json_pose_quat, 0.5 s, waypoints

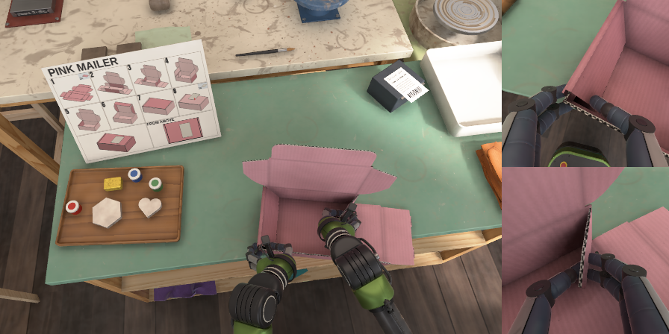R 599 -94 884, 55 -42 -72, -61 -79 0, 0, tips 0 -6 144, 12 10 146, -12 7 144. L 530 123 906, 61 8 -79, 16 -99 2, 23, tips 0 14 143, 12 -28 148, -12 -23 146. Base. Camera 318 166 1828, 44 -3 -90, -12 -99 -3
{"right": {"position": [0.599, -0.094, 0.884], "rotation": [0.120, 0.879, -0.298, 0.351], "gripper": 0.000, "thumb": [0.000, -0.006, 0.144], "index": [0.012, 0.010, 0.146], "middle": [-0.012, 0.007, 0.144]}, "left": {"position": [0.530, 0.123, 0.906], "rotation": [0.016, -0.943, -0.081, -0.323], "gripper": 0.023, "thumb": [0.000, 0.014, 0.143], "index": [0.012, -0.028, 0.148], "middle": [-0.012, -0.023, 0.146]}, "base": [0.000, 0.000, 0.000]}

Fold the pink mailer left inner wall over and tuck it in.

{"right": {"position": [0.597, -0.087, 0.870], "rotation": [0.113, 0.886, -0.296, 0.339], "thumb": [0.000, 0.023, 0.126], "index": [0.012, -0.015, 0.134], "middle": [-0.012, -0.017, 0.133]}, "left": {"position": [0.586, 0.122, 0.896], "rotation": [0.015, -0.933, -0.018, -0.360], "gripper": 0.004, "thumb": [0.000, 0.004, 0.139], "index": [0.012, -0.013, 0.143], "middle": [-0.012, -0.007, 0.142]}, "base": [0.000, 0.000, 0.001]}
